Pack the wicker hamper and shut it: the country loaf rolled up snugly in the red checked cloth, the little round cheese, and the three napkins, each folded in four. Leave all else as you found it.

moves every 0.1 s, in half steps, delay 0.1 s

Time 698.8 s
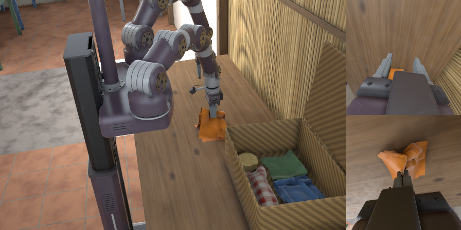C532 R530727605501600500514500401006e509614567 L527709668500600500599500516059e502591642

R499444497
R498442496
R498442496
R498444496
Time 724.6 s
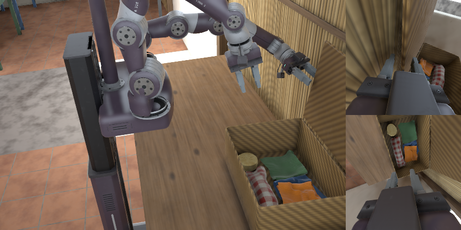C532 R551633496524597502597476507036e477543499 L625665558548531418414501450044e535617600

L509506480
L505504482
L503502485
L501500491
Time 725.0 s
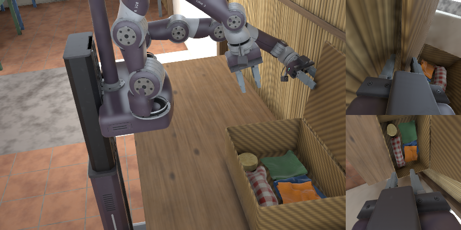C532 R551633496524597502597476507036e477543499 L627666553548531418414501450044e536621598

L499500497
hold
hold
L493496500501502496500
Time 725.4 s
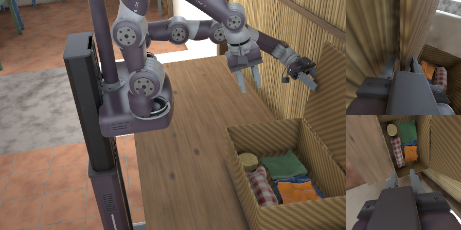C532 R551633496524597502597476507036e477543499 L628666553549531418414502449044e536622598

L486496500503504492497
L478496500502506490500
L472496498505506486500
L471494497506508485500
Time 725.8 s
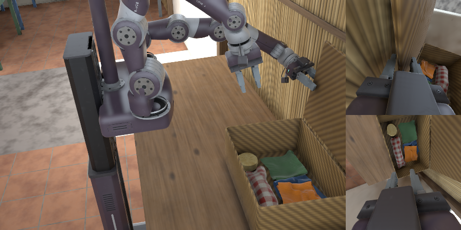C532 R551633496524597502597476507036e477543499 L625666552548529417413508452041e536617598

L469494496506508485500
L469496496506508485500
L469498496506508485497
L469500496506506485500
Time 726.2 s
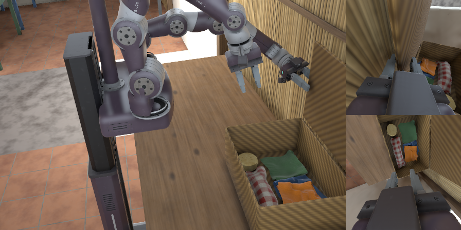C532 R551633496524597502597476507036e477543499 L620666552547527416412519457041e535612598

L469500496506506485500
L472500495506508485500
L472502495506508485500
L471504497507506486500
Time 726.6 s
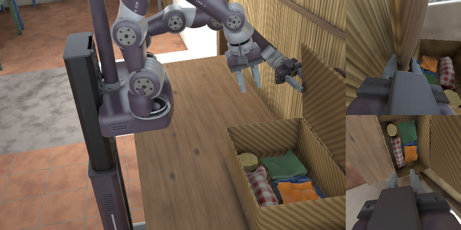C532 R551633496524597502597476507036e477543499 L614666551546525415413533463038e533607598

L471504497509506484497
L472504498509506484500
L472506498507506486500
L472508498507506486500
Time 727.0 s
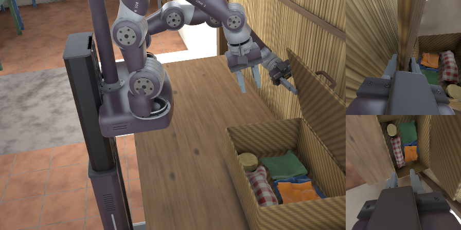C532 R551633496524597502597476507036e477543499 L608667550546525415416545468035e532604598

L472508498509504484497
L472510498509504484500
L472510498507504486500
L475510497507504486500
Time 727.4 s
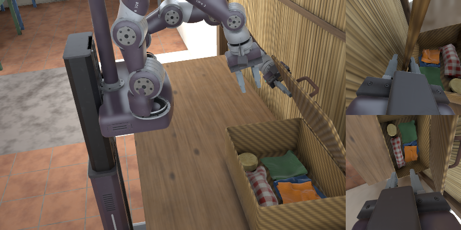C532 R551633496524597502597476507036e477543499 L602670549546526415421556474032e531603597

L475510497507504483500
L475512497507502483500
L475514497507502483497
L477514498506502485497
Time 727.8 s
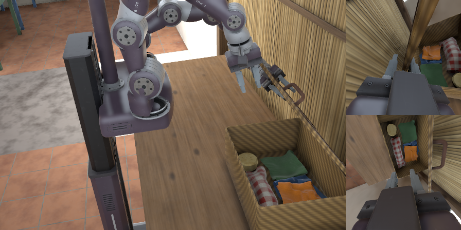C532 R551633496524597502597476507036e477543499 L597673549547525415428566479032e530603597

L477512498504500483500
L478514500503500482500
L478514500501500481500
L481514499501500481500
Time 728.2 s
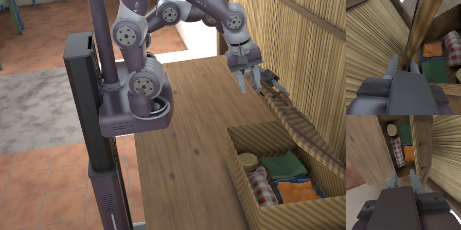C532 R551633496524597502597476507036e477543499 L593676548550521416437576482030e529605597

L480514498500500483500
L481514499500500483500
L481516499501500481500
L481516499501500481500
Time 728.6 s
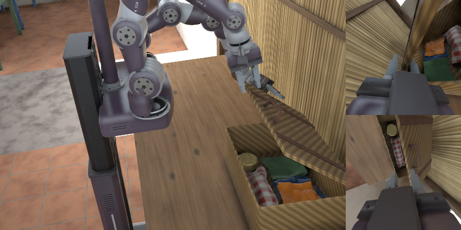C532 R551633496524597502597476507036e477543499 L590680548552516416447583482030e529609596

L481516499500500483500
L484516499500500483500
L486516500501500484500
L487514501502500487500
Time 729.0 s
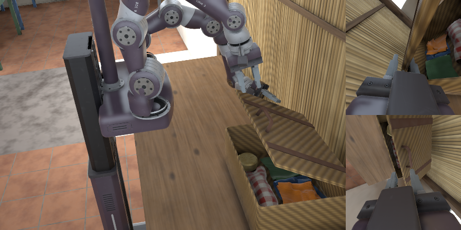C532 R551633496524597502597476507036e477543499 L586684548554508416460590483030e529616596

L490510500501500488500
hold
hold
hold
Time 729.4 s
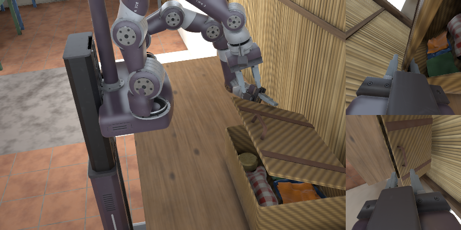C532 R551633496524597502597476507036e477543499 L585686548555506416466593484030e529619596

R499504502
R503512502501498503500
R509522501499498504500
R513532502500500507500
